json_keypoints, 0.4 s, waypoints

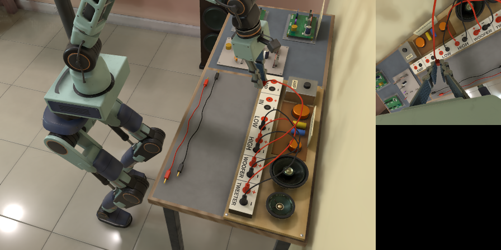R 616 -38 1062, 25 8 -97, -33 -93 -16, 11. Base. Camera 630 -831 1801, -19 61 -77, 97 24 -5
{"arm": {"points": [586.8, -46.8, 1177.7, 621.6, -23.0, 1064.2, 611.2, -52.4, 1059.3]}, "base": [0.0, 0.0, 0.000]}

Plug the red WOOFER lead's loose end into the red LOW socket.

{"arm": {"points": [575.0, -31.6, 1074.0, 637.8, -24.6, 971.5, 634.6, -44.3, 970.1]}}
